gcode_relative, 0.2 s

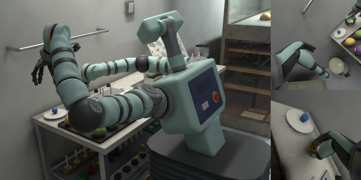R 659 127 17, 0 0 -100, 89 46 0, 22, tips 13 22 104, 20 57 105, 5 56 105. L 419 422 272, 0 0 -100, -100 -9 0, 81, tips 13 10 103, 18 -89 104, 3 -90 105. Base. Camera -380 952 592, 57 -74 -37, -80 -60 -4

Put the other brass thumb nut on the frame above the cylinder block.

T1 G91 G1 X-0.3 Y-1.0 Z25.9 A0.0 B0.0 C0.0 S7.1
